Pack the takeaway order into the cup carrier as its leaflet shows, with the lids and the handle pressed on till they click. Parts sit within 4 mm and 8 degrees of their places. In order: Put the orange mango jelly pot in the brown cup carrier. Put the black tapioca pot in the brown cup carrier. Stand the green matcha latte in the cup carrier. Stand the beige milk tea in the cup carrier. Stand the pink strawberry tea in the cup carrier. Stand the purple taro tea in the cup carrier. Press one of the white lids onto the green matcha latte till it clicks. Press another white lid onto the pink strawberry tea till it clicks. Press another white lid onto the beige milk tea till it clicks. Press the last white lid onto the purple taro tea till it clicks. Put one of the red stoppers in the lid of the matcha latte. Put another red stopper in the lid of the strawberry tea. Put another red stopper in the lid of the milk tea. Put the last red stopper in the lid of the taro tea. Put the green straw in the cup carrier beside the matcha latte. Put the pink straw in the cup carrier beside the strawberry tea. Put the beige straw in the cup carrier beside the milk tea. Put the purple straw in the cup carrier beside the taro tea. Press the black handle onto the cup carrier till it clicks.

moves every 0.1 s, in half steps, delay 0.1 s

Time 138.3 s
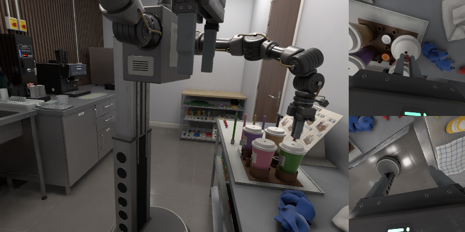C516 R509504332500600500460500408110e450422343 L624567430500600500485500401015e589479478

L501500502
hold
hold
hold
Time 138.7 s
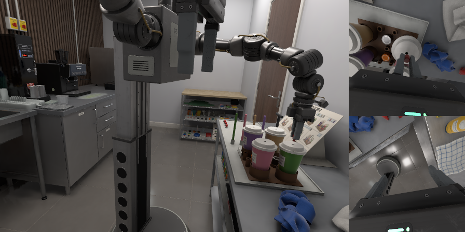C516 R509504333500600500460500408110e450422343 L624568430500600500485500401015e589479479

L501500502
L501504502
L501510502
L498518501
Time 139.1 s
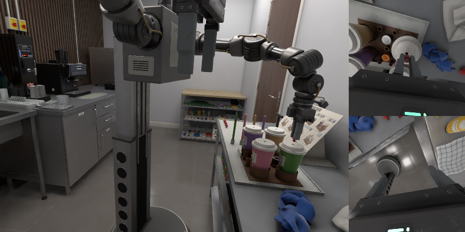C516 R510504333500600500460500408110e450422343 L624569430500600500485500401015e589480478

L497520499
L499520498
L500518500
L501516502
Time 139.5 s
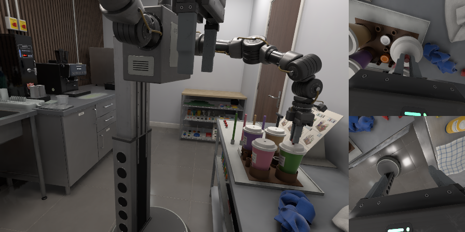C516 R509504333500600500460500408110e450422343 L624572430500600500485500401015e588482478

L500510500
L500506500
hold
hold
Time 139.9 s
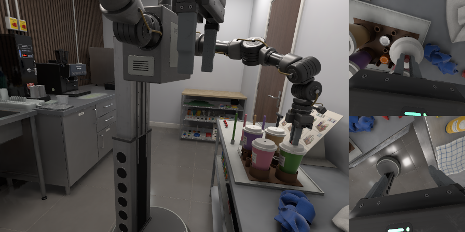C516 R509504333500600500460500408110e450422343 L624574430500600500485500401015e588484477

L500502500501500502518
hold
hold
hold
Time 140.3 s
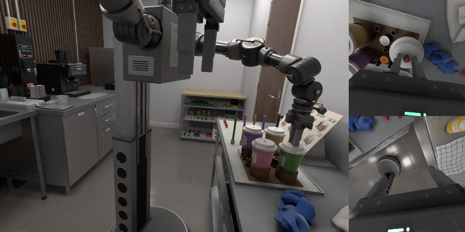C516 R509504333500600500460500408110e450422343 L624574430500600501485500401032e587485476

L500484504
L499456507
L500442530
L495448564
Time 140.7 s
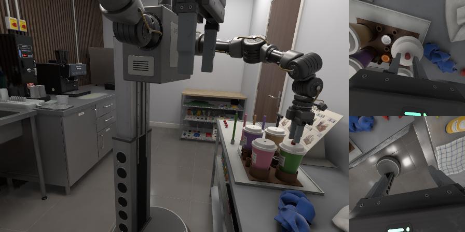C516 R509504332500600500460500408110e450422343 L624567432500600501485501401033e592478481

L494462594
L491478611e571464632
L490494617
L488498618
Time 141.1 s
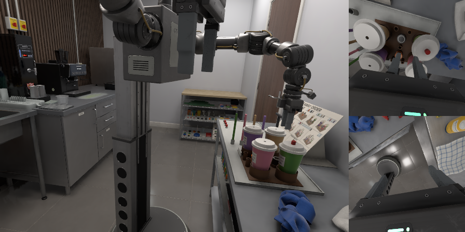C516 R510504333500600500460500408110e450422343 L623562450500600500485500401033e603472501

L487500616
L489500615
L490502617
L491502618
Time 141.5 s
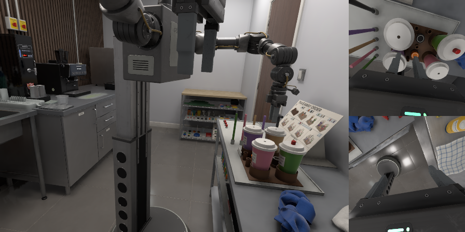C516 R509504332500600500460500408110e450422343 L620562473500600500485500401033e611470526

L490500617e501492613
L490500617e494490612
L489498615e487494611
L489500615e481498612
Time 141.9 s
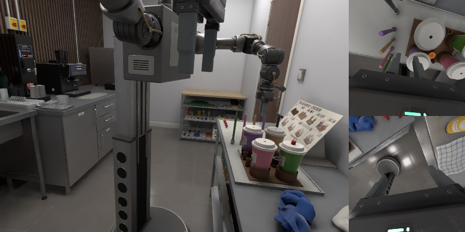C516 R510504333500600500460500408110e450422343 L618562500500600500485500401033e611469555

L490500617e474498612
L492500616e467496608
L490502617500500500500
L490502617
